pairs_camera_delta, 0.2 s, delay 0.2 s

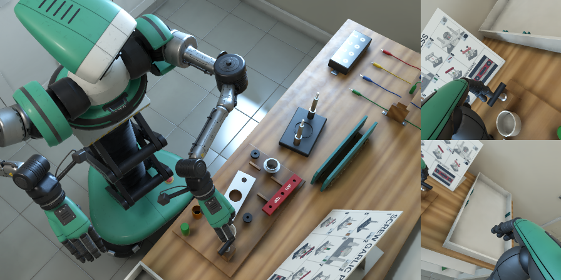R -301 227 1095, 2 50 86, 65 65 -39, 96, tips 15 -12 123, 21 106 124, 4 106 125, -13 107 122, -28 104 102. L 20 239 1272, 13 42 90, -54 -73 42, 79, tips 15 0 124, 23 -93 126, 6 -94 125, -10 -40 66, -21 -39 60. Base. Camera 2223, -2 -50 -86

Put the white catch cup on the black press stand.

R: position x=+0 y=+0 z=+0 thumb thumb_x=+0 thumb_y=+0 thumb_z=+0 | L: position x=+10 y=-2 z=-3 rotation rx=-0.2 ry=-8.8 rz=-15.7 grip=+1 thumb thumb_x=+0 thumb_y=+0 thumb_z=+0 index index_x=+0 index_y=+0 index_z=+0 middle middle_x=+0 middle_y=+0 middle_z=+0 ring ring_x=+0 ring_y=+0 ring_z=-1 little little_x=+1 little_y=+0 little_z=+0
